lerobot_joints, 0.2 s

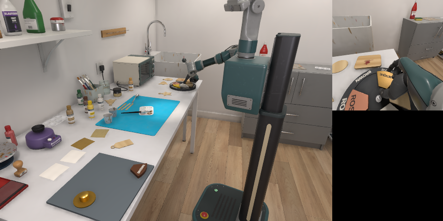R joints 99 72 -122 87 -139 71 -26, 560 -581 36, 55 -19 -81, -32 -95 0, 38, tips 15 10 124, 15 83 125, 6 44 73, -10 40 63, -21 39 59. Torso joints 553. Base. Camera -111 1006 554, 44 -80 -41, -88 -48 1
{"j1.pos": 99.1, "j2.pos": 72.2, "j3.pos": -121.8, "j4.pos": 86.6, "j5.pos": -139.0, "j6.pos": 70.9, "j7.pos": -26.0, "grip.pos": 40, "thumb_x.pos": 15.0, "thumb_y.pos": 10.1, "thumb_z.pos": 124.3, "index_x.pos": 15.0, "index_y.pos": 82.8, "index_z.pos": 125.2, "middle_x.pos": 6.4, "middle_y.pos": 43.7, "middle_z.pos": 73.3, "ring_x.pos": -10.0, "ring_y.pos": 40.3, "ring_z.pos": 63.2, "little_x.pos": -21.5, "little_y.pos": 39.3, "little_z.pos": 58.5, "t1.pos": 552.9, "forward.pos": 0.0, "left.pos": 0.0, "turn_left.pos": 0.0}

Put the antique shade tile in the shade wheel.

{"j1.pos": 99.0, "j2.pos": 71.8, "j3.pos": -121.7, "j4.pos": 86.7, "j5.pos": -138.9, "j6.pos": 71.2, "j7.pos": -25.7, "grip.pos": 40, "thumb_x.pos": 14.6, "thumb_y.pos": 10.1, "thumb_z.pos": 124.3, "index_x.pos": 15.1, "index_y.pos": 82.8, "index_z.pos": 125.2, "middle_x.pos": 6.5, "middle_y.pos": 43.7, "middle_z.pos": 74.3, "ring_x.pos": -10.0, "ring_y.pos": 40.5, "ring_z.pos": 64.4, "little_x.pos": -21.4, "little_y.pos": 39.5, "little_z.pos": 59.6, "t1.pos": 552.9, "forward.pos": 0.0, "left.pos": -0.1, "turn_left.pos": 0.0}
